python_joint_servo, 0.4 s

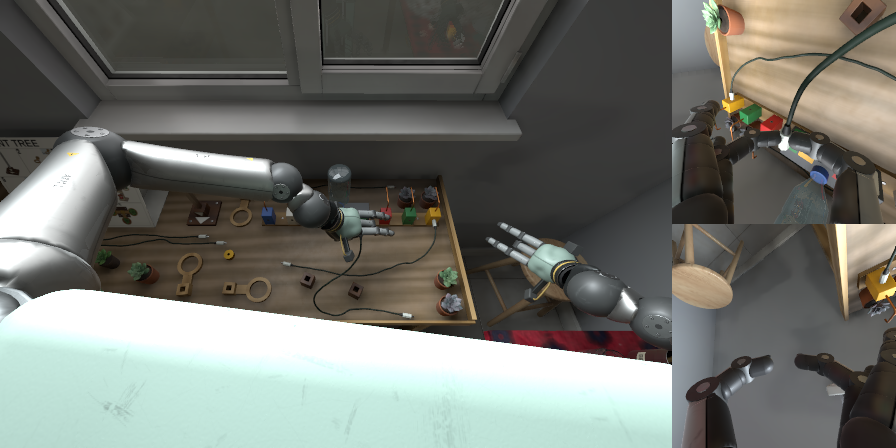R joints 75 94 -125 125 6 -40 13, 442 -459 940, 68 -15 -72, 34 93 12, 21, tips 0 -20 129, 23 103 129, 0 19 131, -23 98 133. L joints 69 35 -102 114 -37 -29 74, 448 -24 915, 24 -49 -84, -17 83 -54, 6, tips 0 14 129, 23 -78 145, 0 -10 131, -23 -78 145. Torso joints 847. Base. Camera 119 7 1556, 48 6 -88, 12 -99 0
right.servo_j([1.304, 1.648, -2.182, 2.189, 0.099, -0.704, 0.234])
right.gripper.move(0.021)
right.move_thumb(0.000, -0.020, 0.129)
right.move_index(0.023, 0.103, 0.129)
right.move_middle(0.000, 0.019, 0.131)
right.move_ring(-0.023, 0.098, 0.133)
left.servo_j([1.209, 0.605, -1.787, 1.992, -0.644, -0.502, 1.295])
left.gripper.move(0.006)
left.move_thumb(0.000, 0.014, 0.129)
left.move_index(0.023, -0.078, 0.145)
left.move_middle(0.000, -0.010, 0.131)
left.move_ring(-0.023, -0.078, 0.145)
torso.move(0.847)
base.move(0.000, 0.000, 0.000)

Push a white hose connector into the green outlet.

right.servo_j([1.302, 1.645, -2.184, 2.185, 0.103, -0.702, 0.234])
right.move_thumb(0.000, -0.021, 0.129)
right.move_index(0.023, 0.102, 0.129)
right.move_ring(-0.023, 0.102, 0.129)
left.servo_j([0.978, 0.578, -1.881, 1.708, -0.086, -0.396, 0.850])
left.gripper.move(0.000)
left.move_thumb(0.000, -0.005, 0.116)
left.move_index(0.023, -0.077, 0.145)
left.move_middle(0.000, 0.020, 0.105)
left.move_ring(-0.023, -0.077, 0.146)
